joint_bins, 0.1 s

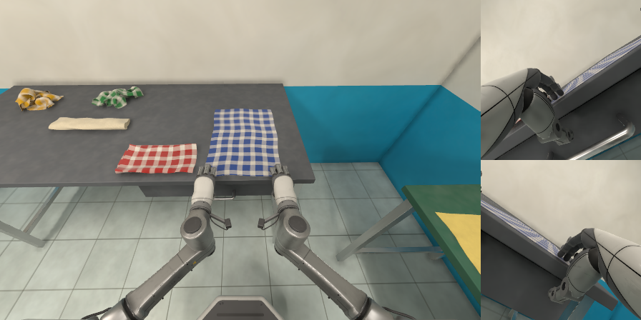R joints 0 22 -43 107 -61 -45 80, 563 -128 785, 70 1 -71, 71 1 70, 65, tips 12 10 134, 25 91 135, 7 92 136, -11 89 131. L joints 0 18 -43 105 -63 -47 79, 562 109 782, 70 1 -71, -71 -1 -70, 71, tips 12 -9 134, 25 -95 135, 7 -96 135, -11 -93 132. Torso joints 690. Base. Head 0 48. Camera 131 0 1387, 67 0 -74, 0 -100 0

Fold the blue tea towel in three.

127 128 129 127 121 130 133 142 128 128 128 128 127 128 128 127 128 128 127 128 127 129 128 127 122 130 134 151 128 127 128 128 129 128 128 129 128 128 129 128 128 128 128 128 128 128
